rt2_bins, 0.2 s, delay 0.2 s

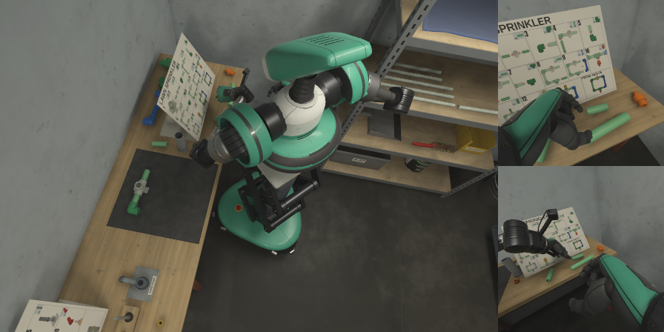R 269 -167 146, 5 77 -64, 100 0 9, 30, tips 15 15 124, 15 78 126, 6 44 74, -10 40 66, -21 39 60. L 449 -23 90, 33 -34 -88, -73 -68 0, 25, tips 15 -19 124, 15 -75 126, 6 -43 74, -10 -41 66, -21 -39 59. Base. Camera -350 509 1305, 31 -29 -90, -58 -81 7

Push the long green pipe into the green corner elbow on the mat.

0 128 128 128 128 128 128 174 128 128 128 128 128 128 128 128 128 128 128 128 128 128 128 129 125 118 128 129 130 189 128 128 128 128 128 128 128 128 128 128 128 128 128 128 128 128 128 128
